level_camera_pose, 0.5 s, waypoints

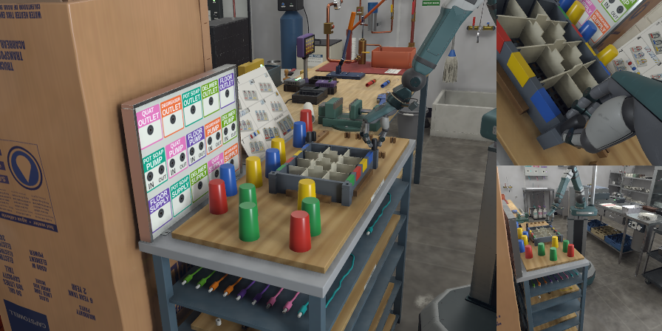R 394 581 1608, 0 100 0, -99 0 16, 12, tips 15 33 125, 25 61 126, 7 60 125. Base. Camera 689, -2 37 93, 100 5 0
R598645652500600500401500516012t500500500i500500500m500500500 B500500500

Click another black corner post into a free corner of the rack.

R599651652500600500401500516000t505534484i496482493m498485492
